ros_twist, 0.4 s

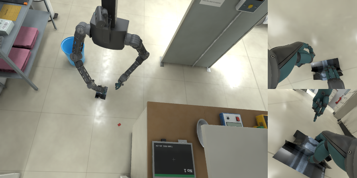R 341 -18 27, -1 2 -100, -5 100 2, 37, tips 15 20 125, 21 72 126, 4 72 125, -13 72 122. L 276 120 112, 35 -79 -50, 22 -45 87, 0, tips 33 -78 94, 29 -110 121, 6 -40 64, -10 -37 59. Base. Camera 1106 244 1910, -43 6 -90, -16 98 15

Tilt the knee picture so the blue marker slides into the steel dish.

right_twist: {linear: {x: 0.001, y: 0.000, z: 0.059}, angular: {x: 0.00, y: 0.00, z: 0.00}}
right_gripper: {position: 0.032}
right_thumb: {thumb_x: 0.000, thumb_y: 0.000, thumb_z: 0.000}
right_index: {index_x: 0.000, index_y: 0.000, index_z: 0.000}
right_middle: {middle_x: 0.000, middle_y: 0.000, middle_z: 0.000}
right_ring: {ring_x: 0.000, ring_y: 0.000, ring_z: 0.000}
left_twist: {linear: {x: 0.000, y: 0.000, z: 0.000}, angular: {x: 0.00, y: 0.00, z: 0.00}}
left_gripper: {position: 0.000}
left_thumb: {thumb_x: 0.000, thumb_y: 0.000, thumb_z: 0.000}
left_index: {index_x: 0.000, index_y: 0.000, index_z: 0.000}
left_middle: {middle_x: 0.000, middle_y: 0.000, middle_z: 0.000}
left_ring: {ring_x: 0.000, ring_y: 0.000, ring_z: 0.000}
cmd_vel: {linear: {x: 0.000, y: 0.000}, angular: {z: 0.000}}
